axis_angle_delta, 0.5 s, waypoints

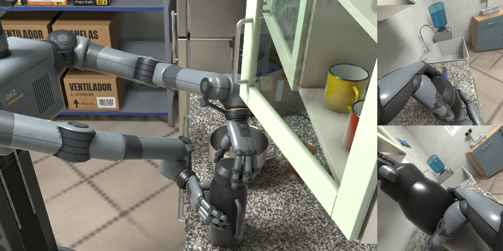R 716 43 138, 97 15 -17, 15 -99 0, 96, tips 17 -30 113, 31 120 115, 6 108 124, -18 110 119. L 711 32 264, -21 -23 -95, -75 66 0, 89, tips 16 9 123, 28 -100 125, 6 -91 125, -16 -90 121. Camera 913 -745 963, -31 76 -57, 93 37 -1

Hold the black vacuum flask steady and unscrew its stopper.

right position: 0.0 0.1 0.0; gripper: 7.5; thumb: -0.1 4.1 1.4; index: -0.1 -2.4 0.8; middle: 0.0 -1.5 0.2; ring: 0.0 -0.4 0.1
left position: 0.0 0.1 0.0; gripper: 5.7; thumb: 0.2 -5.2 0.0; index: -0.2 2.7 0.3; middle: 0.0 1.7 -0.2; ring: 0.0 -0.2 0.0
